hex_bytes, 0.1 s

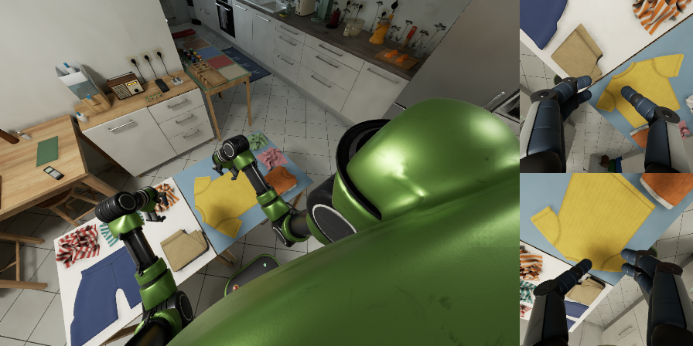R -150 703 433, 1 100 1, 97 0 -25, 41, tips 0 -30 146, 12 29 146, -12 29 146. L -405 705 256, 0 100 1, 8 -1 100, 42, tips 0 30 145, 12 -29 146, -12 -29 146. Base. Camera 1807, 0 85 53, 100 -1 0

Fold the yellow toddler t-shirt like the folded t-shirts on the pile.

80C8098038047F7800AB28008008008008008008008008007F580A7FE808806800AC08008008008008008008008008008446BE80C
